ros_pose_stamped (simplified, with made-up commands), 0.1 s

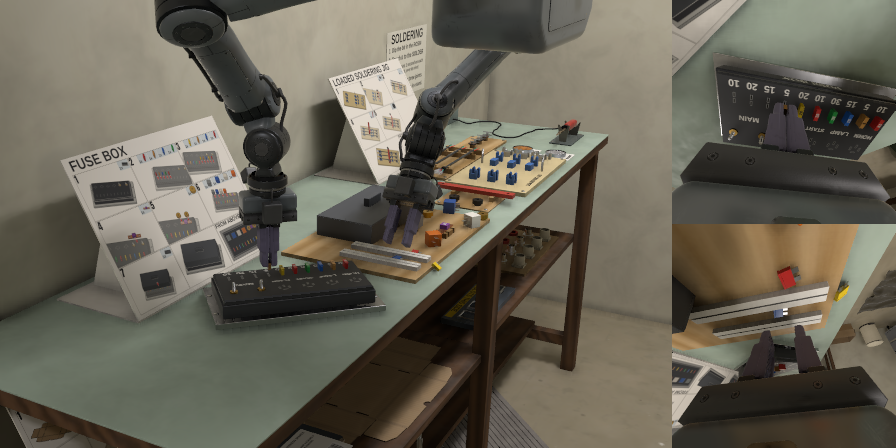R 238 -119 56, 0 57 -82, -100 0 0, 30. L 370 147 79, 0 0 -100, -71 -71 -1, 5. Base. Camera -436 1377 649, 45 -83 -33, -88 -48 1
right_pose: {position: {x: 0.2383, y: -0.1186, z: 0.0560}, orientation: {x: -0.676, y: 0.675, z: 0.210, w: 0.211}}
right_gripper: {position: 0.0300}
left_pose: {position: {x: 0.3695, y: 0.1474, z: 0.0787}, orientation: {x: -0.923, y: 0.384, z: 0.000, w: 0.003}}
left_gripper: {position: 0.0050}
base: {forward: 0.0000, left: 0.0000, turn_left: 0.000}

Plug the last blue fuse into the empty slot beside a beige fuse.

right_pose: {position: {x: 0.2377, y: -0.1175, z: 0.0416}, orientation: {x: -0.679, y: 0.673, z: 0.208, w: 0.209}}
left_pose: {position: {x: 0.3695, y: 0.1468, z: 0.0760}, orientation: {x: -0.925, y: 0.380, z: -0.012, w: 0.017}}
left_gripper: {position: 0.0000}
base: {forward: 0.0000, left: 0.0001, turn_left: 0.000}
